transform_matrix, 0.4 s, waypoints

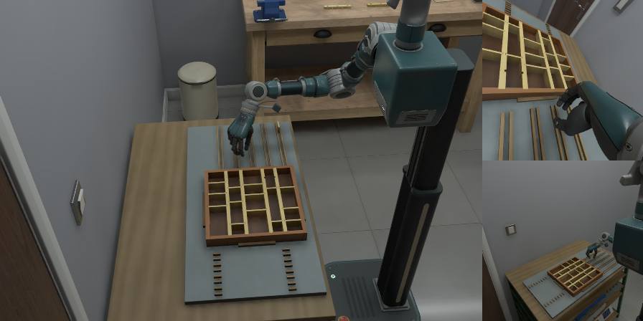R 502 -219 909, 2 5 -100, 61 79 5, 22, tips 15 28 125, 24 65 126, 6 66 125, -10 40 66, -22 39 59. Base. Camera 574 1251 2147, -3 -75 -66, -100 6 -2
matrix: -0.791 0.612 0.019 0.502 0.612 0.789 0.045 -0.219 0.013 0.047 -0.999 0.909; gripper: 0.022; thumb: 0.015 0.028 0.125; index: 0.024 0.065 0.126; middle: 0.006 0.066 0.125; ring: -0.010 0.040 0.066; little: -0.022 0.039 0.059
base: 0.000 0.000 0.000

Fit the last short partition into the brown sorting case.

matrix: -0.454 0.891 0.019 0.426 0.891 0.454 0.022 -0.314 0.012 0.027 -1.000 0.908; gripper: 0.023; ring: -0.010 0.041 0.066; little: -0.021 0.039 0.060
